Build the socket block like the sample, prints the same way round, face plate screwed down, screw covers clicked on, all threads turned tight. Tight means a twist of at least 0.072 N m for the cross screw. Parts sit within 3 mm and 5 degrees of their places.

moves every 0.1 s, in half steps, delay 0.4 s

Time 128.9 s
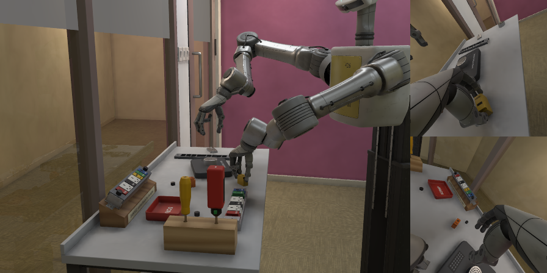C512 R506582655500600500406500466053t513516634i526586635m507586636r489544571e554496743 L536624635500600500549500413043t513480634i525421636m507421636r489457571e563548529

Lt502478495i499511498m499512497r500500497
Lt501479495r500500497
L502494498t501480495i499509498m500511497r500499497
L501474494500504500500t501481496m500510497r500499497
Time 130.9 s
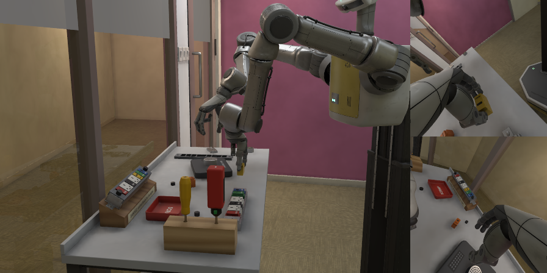C512 R506582655500600500406500466053t513516634i526586635m507586636r489544571e553496742 L532607616500600501474501403040t514478634i526422635m507422635r489453560e556483557

L495494448500554498500t501483496m499509497e491534493
L495500448500556498500t501484497e491542489
L493502450500556500500t501484497i499507499e491544487
L493504450500554500500t501483497e492546483
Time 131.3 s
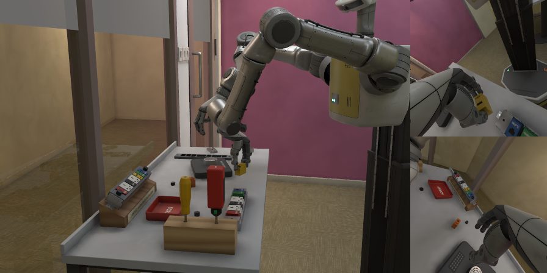C512 R506582655500600500406500466053t513516634i526586635m507586636r489544571e554496743 L531604605500600500439500421040t514478634i526422635m507422636r489453560e555486553

L493504450498554500500t501483497e493544487
L495506450498554500500t501483497e493544489
L495512452500554500500t501483497e495546486
L495522454500552500500t501484497e495552486
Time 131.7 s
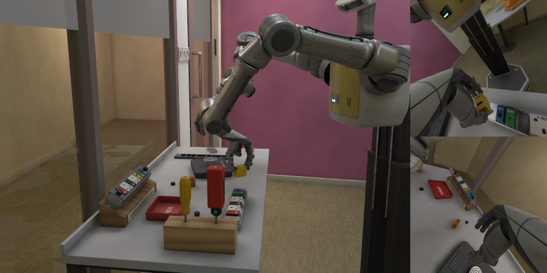C512 R506582654500600500406500466053t513516634i526586635m507586636r489544571e554496743 L529603595500600501413501451040t514478634i526422635m506422635r489453560e554492550

L496530458500546500500t500484497m500508498e495552490
L496532466500536500500t500484497e495552492
L498530476500526500500t500484497e497548492
L501518488498514502500t500484497e498532496
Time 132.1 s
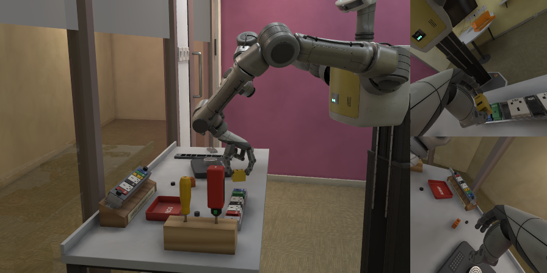C512 R506582655500600500406500466053t513516634i526586635m507586636r489544571e554496743 L528604584501600500401501488040t514478634i525422636m506422635r489453560e554499546

Lt500485497e498516500
L502500500t500485497
Lt500485497
Lt500485497
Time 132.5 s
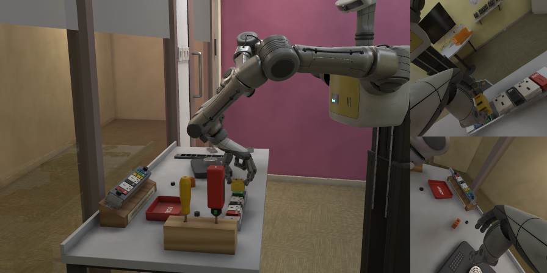C512 R506582655500600500406500466053t513516634i526586635m507586636r489544571e554496743 L526610577501600500401501515040t514478634i525422636m507422636r489453560e553508543

Lt500485497
Lt500485497
Lt500485497
Lt500485497
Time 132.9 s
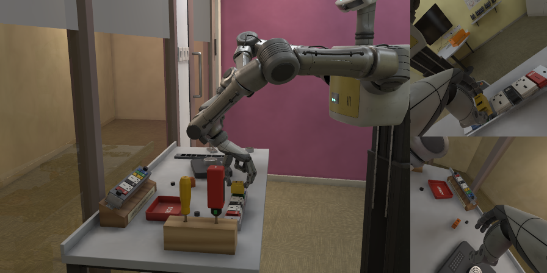C512 R506582655500600500406500466053t513516634i526586635m507586636r489544571e554496743 L526611577500600499402500517040t514478634i525422636m507422636r489453560e553510543

Lt500485497
L504504502494500505500t500485497
L507510505485500512500t500485497e495508515
L509512507482502516500t500485497e495508515
L509512505483502514500t500485497e494504521
L504514504491500509500t500485497
L504518502496500502500t500485497
L502514498t500485497
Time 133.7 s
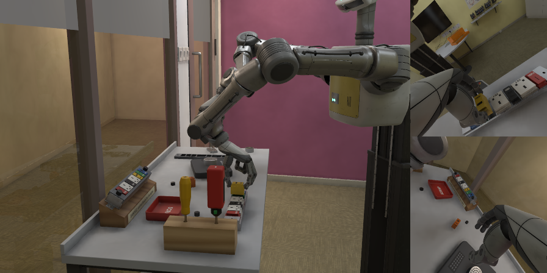C512 R506582654500600500406500466053t513516634i526586635m507586636r489544571e554496743 L526612577496600495402497517040t514478634i525422636m507422636r489453560e553510544

L502510498t500485497
L502506498t500485497
L504504500t500485497
Lt500485497
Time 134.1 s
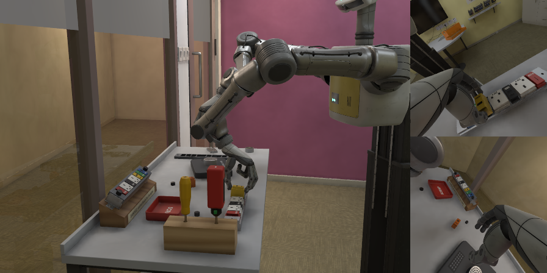C512 R506582655500600500406500466053t513516634i526586635m507586636r489544571e554496743 L527616578490599486402492518040t514478634i525422636m507422636r489453560e552510547

L504500500t500485497
L506500501t500485497
L508498501t500485497
L506498499t500485497
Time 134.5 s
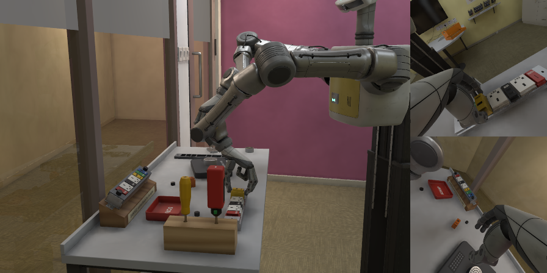C512 R506582655500600500406500466053t513516634i526586635m507586636r489544571e554496743 L527618578490599486402493519040t514478634i525422636m507422636r489453560e552512547

L504500498504500498500t500485497m500507498
L502502496507500493500t500485497
L499504494509500491500t500485497
L499506494511500491500t500485497
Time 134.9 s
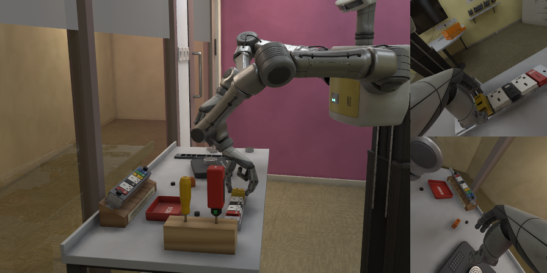C512 R506582655500600500406500466053t513516634i526586635m507586636r489544571e554496743 L527618578490599487402493519040t514478634i525422636m507422636r489453560e552512547

L499506494511500491500t500484497
L499510494509500493500t500484497
L500512496506500495500t500484497
L500512498t500484497
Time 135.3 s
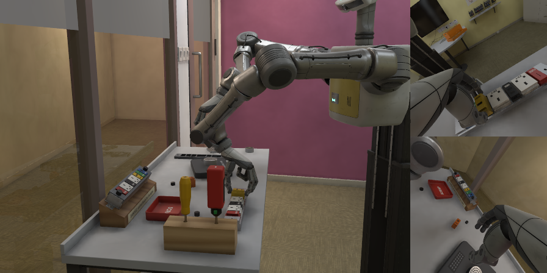C512 R506582655500600500406500466053t513516634i526586635m507586636r489544571e554496743 L527619578494599490402495518040t514479634i525422636m507422636r489453560e552514546

L502510498t500484497
L502506498500502500500t500484497
L502504500t500484497
Lt500484497
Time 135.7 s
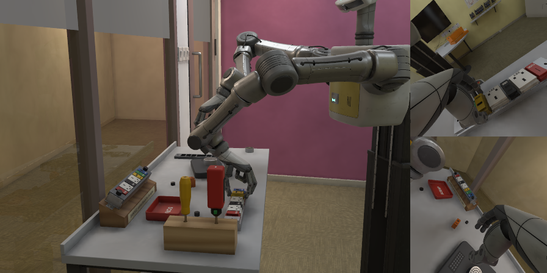C512 R506582654500600500406500466053t513516634i526586635m507586636r489544571e554496743 L527621577499600497402500518040t514479634i525422636m507422636r489453560e552518544

Lt500484497
Lt500483497
Lt500483497
Lt500487498i500506499m500506499
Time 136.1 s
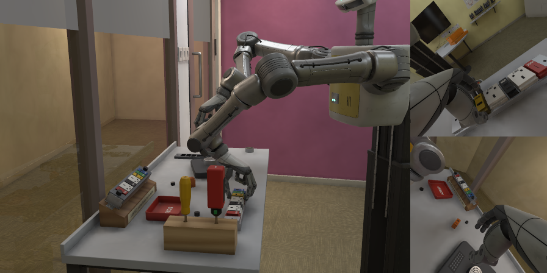C512 R506582655500600500406500466053t513516634i526586635m507586636r489544571e554496743 L527622577500600497402500518040t514478634i525422636m507422635r489453560e552520545

Lt500495499i500502499m500502499
Lt500501500i499500500m500499500
Li500499500
Li500499500
Lt500501500i500499500m500498501
Lt500502500i500497500m500496501
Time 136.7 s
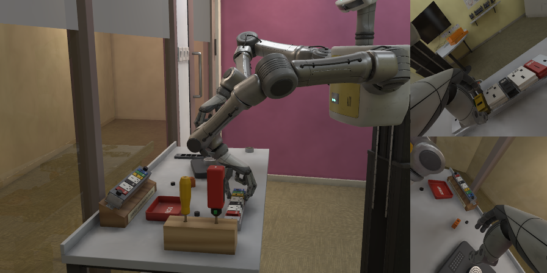C512 R506582655500600500406500466053t513516634i526586635m507586636r489544571e554496743 L526622577500600497402500518041t514479634i526422635m507422635r489453560e552520545

Lt499505500i500493500m500491501r500501503
L502500498t499504500i500494500m500494500r500501505
Lt500502500i500497500r500501506
L504496498r500501506
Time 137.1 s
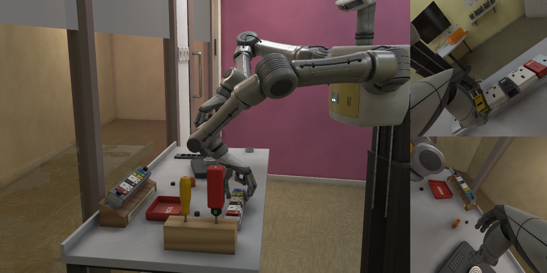C512 R506582655500600500406500466053t513516634i526586635m507586636r489544571e554496743 L526623577500600497402500518046t513481634i525420635m507420636r489453560e552520545

L504476498502500500500t500499500m500501500r500502505
L502454498504498500500r500502504
L495438492506492499500
L488432485504482500500
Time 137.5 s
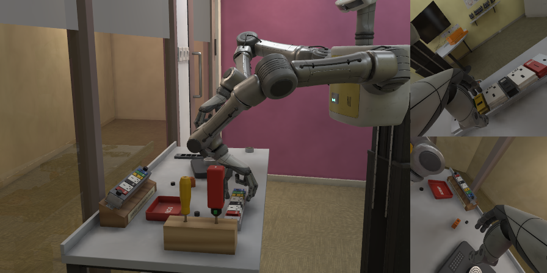C512 R506582655500600500406500466053t513516634i526586635m507586636r489544571e554496743 L526623577500600497402500518055t513485634i525414635m507414636r489454566e552520545

L477428476502470500500r500500501
L469428469502460500500
L462426464502454500500
L462424462500450500500e513476472
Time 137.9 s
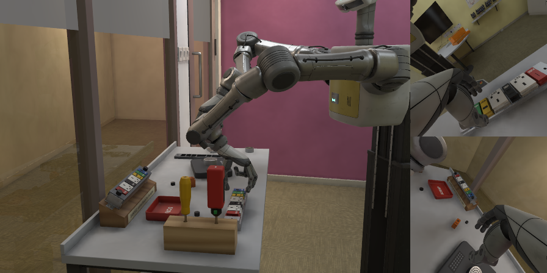C512 R506582655500600500406500466053t513516634i526586635m507586636r489544571e554496743 L526613577500600500401500514054t513484634i525414635m507414636r489456571e553515542

L462422462500448500500
L462422464500448500500
L462422464500450500500
L462424464500450500500
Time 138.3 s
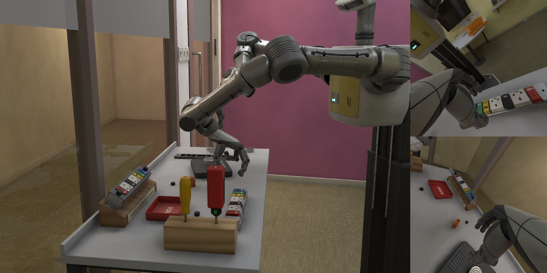C512 R506582654500600500406500466053t513516634i526586635m507586636r489544571e554496743 L518598570500600501401500485054t513484634i525414635m507415636r489456571e556508534

L462424462500450500500
L462422464500450500500
L464426468500454500500
L469434469500458500500
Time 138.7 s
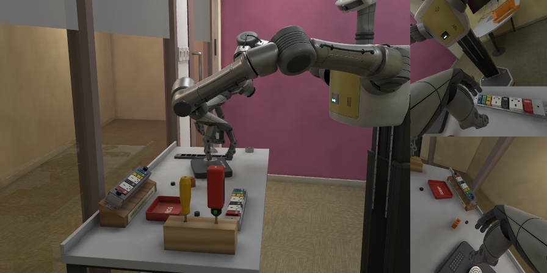C512 R506582654500600500406500466053t513516634i526586635m507586636r489544571e554496743 L510581563500600500414500449054t513484634i525414635m507415636r489456571e560502527

L477450476500468502500
L484464484500476502500
L493480491500486500500
hold
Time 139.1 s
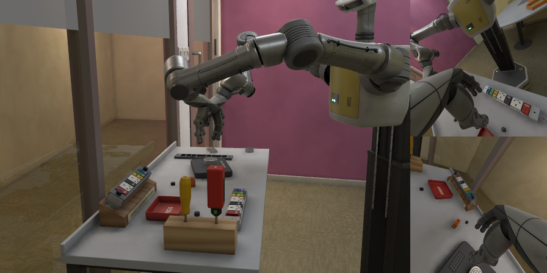C512 R506582654500600500406500466053t513516634i526586635m507586636r489544571e554496743 L501566555501600500437501422054t513484634i525414635m507415636r489456571e563498523

hold
hold
hold
hold
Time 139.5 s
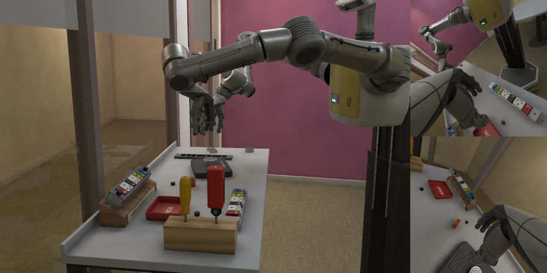C512 R506582654500600500406500466053t513516634i526586635m507586636r489544571e554496743 L498559552500600501450501414054t513484634i525414635m507415636r489456571e564497521

hold
L504498502
hold
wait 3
R498500504502500500500
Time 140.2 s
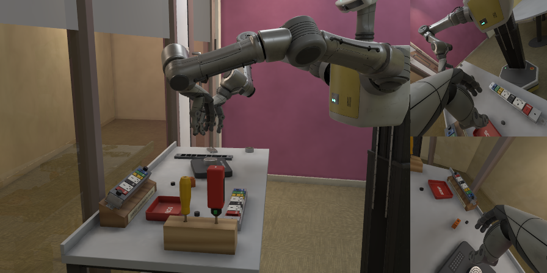C512 R506582654500600500406500466053t513516634i526586635m507586636r489544571e554496743 L498559552500600500449501414054t513484634i525414635m507415636r489456571e564497521

R491502513504498500500e498510498
R484504522508496499500e501516506
R479506532512496497500e501520508
R472508543514494495500e503524510
R469510553517492494500e506530515
R468512564519490492500e508536517
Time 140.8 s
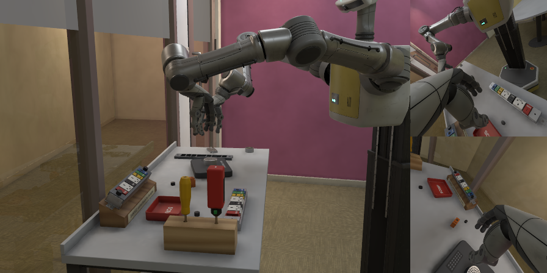C512 R504582656501600502406501465053t513516634i526586635m507586636r489544571e554497743 L498559552500600500449501414054t513484634i525414635m507415636r489456571e564497521

R469512574519488488500e512536523
R472514581516484484500e514538523
R477514589516480482500e517538524 Le493502511
R484514594512478481500e521538526
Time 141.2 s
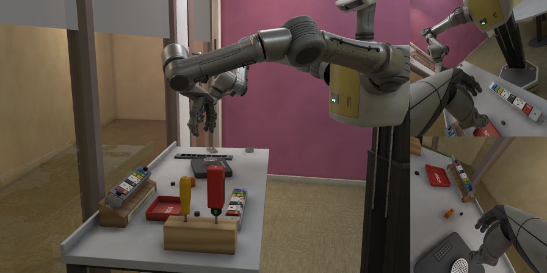C512 R498584666504599514408509461053t513516634i526586635m507586636r489544571e555501746 L498559552500600500449501414054t513484634i525414635m507415636r489456571e564497521

R492510597508474479500e523538526
R500508599504470479500e525538526
R506506596498466480500e527534525
R510504593492464483500e531534527
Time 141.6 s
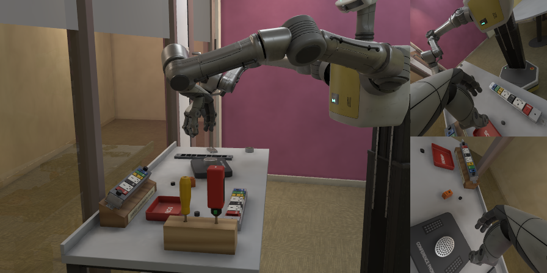C512 R492588685514596526416525452053t513516634i526586635m507586636r489544571e559509752 L498559552500600500449501414054t513484634i525414635m507415636r489456571e564496521

R513498587486464485500e531530525
R516494581483464490500e531524523
R518488575479464496500e530520521 Le495510507
R517486567476464502500e528520519 Le495510507
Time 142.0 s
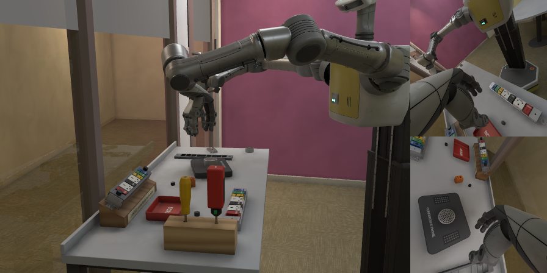C512 R493590706522593530433537435053t513516634i526586635m507586636r489544571e566516759 L498559553500600500449501414054t513484634i525414635m507415636r489456571e564496521

R516482559475466507500e526516515 Le495510507
R515480549477470508500e524514514
R512478541479474512500e519514510
R510478535481476514500
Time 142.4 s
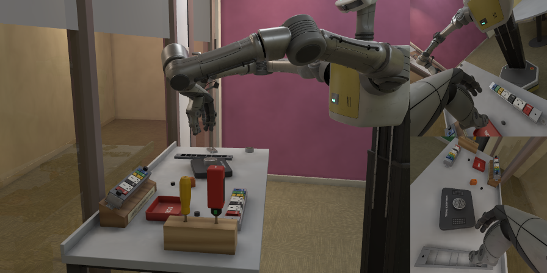C512 R495589723519596522455529416053t513516634i526586635m507586636r489544571e575520765 L498559553500600500449501414054t513484634i525414635m507415636r489456571e564496521

R507480529483480512500
R506484521487486511500
R505488514491492509500
R505490506496496504500
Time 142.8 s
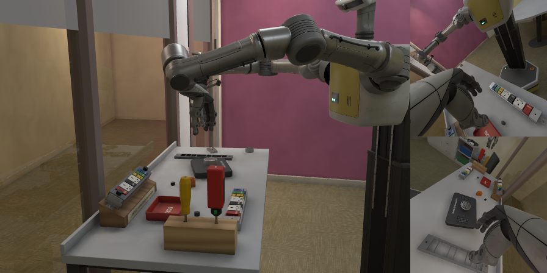C512 R497585732508599508473510404053t513516634i526586635m507586636r489544571e582522769 L498559553500600500449501414054t513484634i525414635m507415636r489456571e564496521

hold
R502496498500500500500
hold
hold
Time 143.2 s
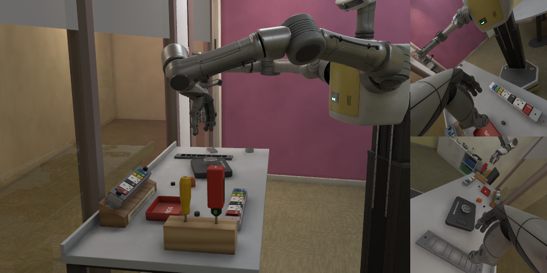C512 R498582736500600500481500402053t513516634i526586635m507586636r489544571e585522771 L498559553500600500449501414054t513484634i525414635m507415636r489456571e564495521

R504522500t500498500i500502500m500501500
R504548500t499495500i500505500m500505500
R502572498t499492500i500508500m500508500
R502586498t499493500
R504592498
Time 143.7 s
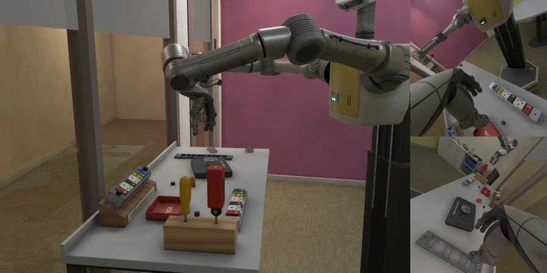C512 R498582736500600500482500402053t513516634i526586635m507586636r489544571e585522771 L498559553500600500449501414054t513484634i525414635m507415636r489456571e564495521

R504586498500498502500
R504568498e484540486
R504548498e485528488
R502524498
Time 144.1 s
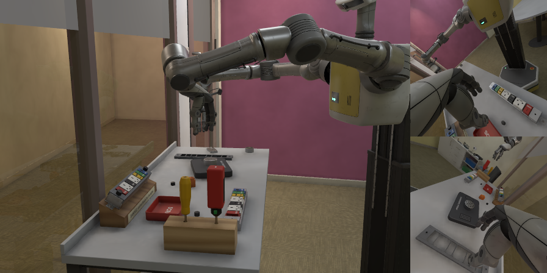C512 R498596736501600500482500402068t512509634i526593636m507593636r489544571e584529770 L498559553500600500449501414054t513484634i525414635m507415636r489456571e564495521

hold
hold
hold
hold
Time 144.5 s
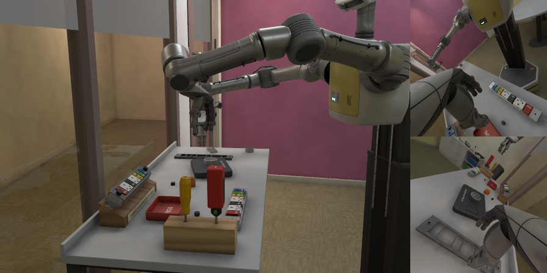C512 R498612736500600499483499402070t512508634i526594636m507594636r489544571e582537768 L498559553500600500449501414054t513484634i525414635m507415636r489456571e564495521

hold
R504496498
hold
hold
R502496500
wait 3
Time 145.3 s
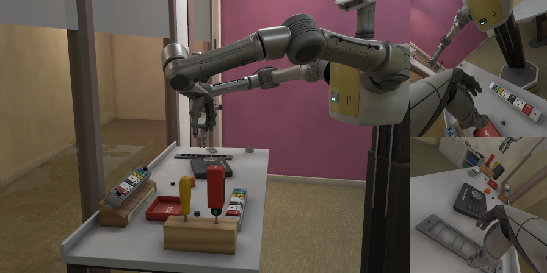C512 R498613736500600500483500402070t512508634i526594636m507594636r489544571e583537768 L498559553500600500449501414054t513484634i525414635m507415636r489456571e564495521

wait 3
R502514498
R502530498502502500500
R502536498
R500534500
R502534500
R504534498
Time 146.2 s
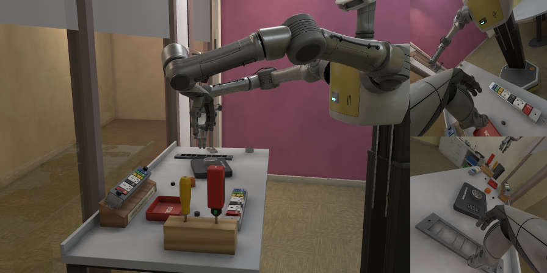C512 R498615736500600500482500402070t512508634i526594636m507594636r489544571e582538767 L498559553500600500449501414054t513484634i525414635m507415636r489456571e564495521

R504534498
R502530500
R502518500
hold
